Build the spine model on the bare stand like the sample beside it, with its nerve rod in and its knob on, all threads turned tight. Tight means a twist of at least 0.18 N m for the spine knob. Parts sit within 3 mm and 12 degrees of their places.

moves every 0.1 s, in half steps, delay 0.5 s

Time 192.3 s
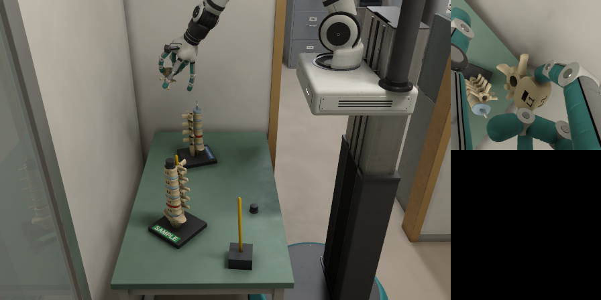C530 R446624612446582518511486598079t500407646i527492649m488483593r482522648l414472647e542496577

R558520538438566507500
R560530532436564506500
R561538526436562506500
R561546518439556505500
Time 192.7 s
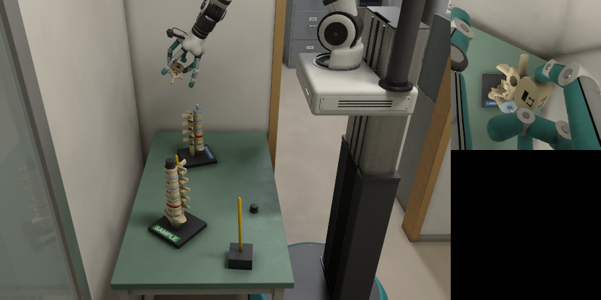C530 R452623618447584512543514589079t500407646i527492649m488483593r482522648l414472647e547494580

R558548509441548505500
R549548500447540505500
R542548496453534505500
R535542492462528505500
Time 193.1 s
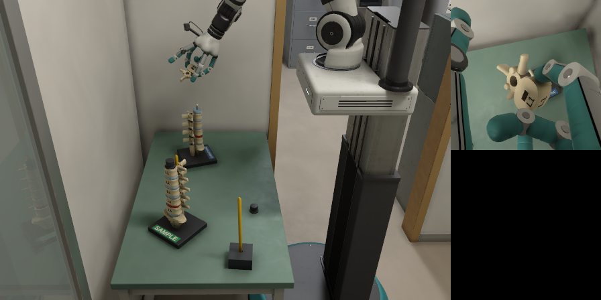C530 R466628627444583497578553534079t500407646i527492649m488483593r482522648l414472647e550495588

R527532490472520503500
R516518494485510502500
R507506496494504500500
R503500497
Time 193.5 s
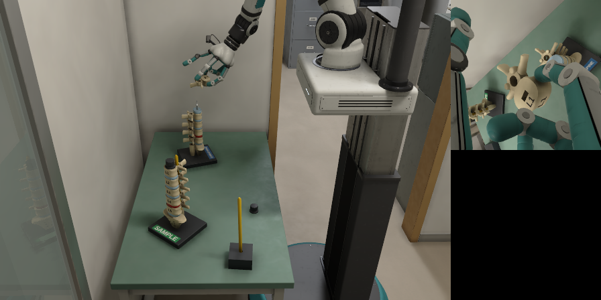C530 R476637628439577485579560486079t500407646i527492649m488483593r482522648l414472647e549500600

hold
hold
hold
hold
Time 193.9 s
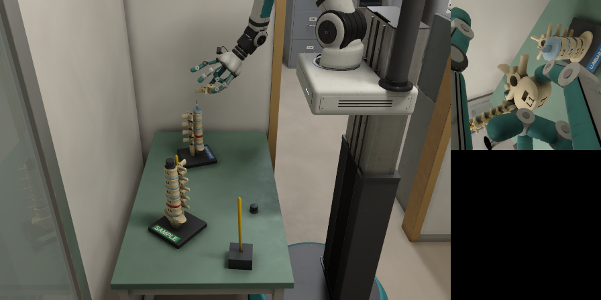C530 R482644626433571478573556460079t500407646i527492649m488483593r482522648l414472647e547506609

hold
R503498497
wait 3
R487500503501498502500
R469502507501498504500
R458506510501498504500
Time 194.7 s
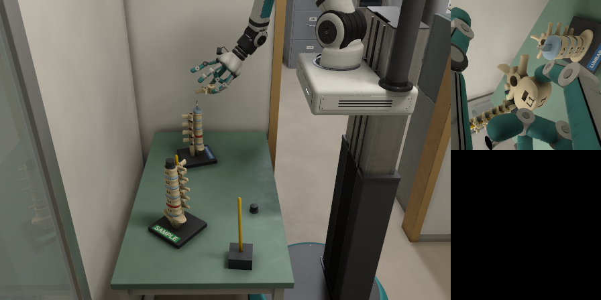C530 R482645626434572478573556460079t500407646i527492649m488483593r482522648l414472647e547506609

R455508513503498505500
R458514512
R465518509501498502500
R476520506501498502500
